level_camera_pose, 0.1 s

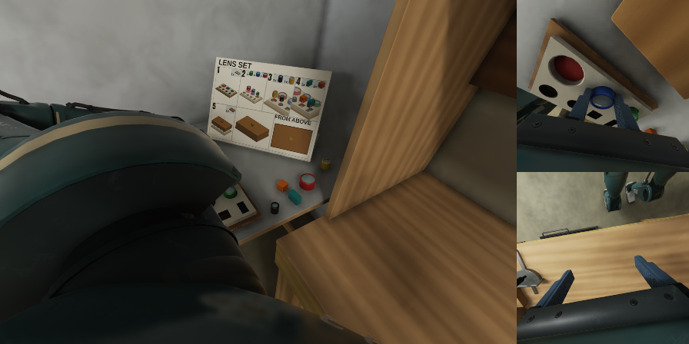R 361 303 -149, 0 100 -1, -54 1 84, 110. L -152 482 410, 24 95 -17, 56 1 83, 41. Base. Head 57 43. Camera 1373, 0 68 73, 100 0 0
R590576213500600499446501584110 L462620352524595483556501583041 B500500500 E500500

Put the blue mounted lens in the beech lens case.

L462620352524596483556501583054
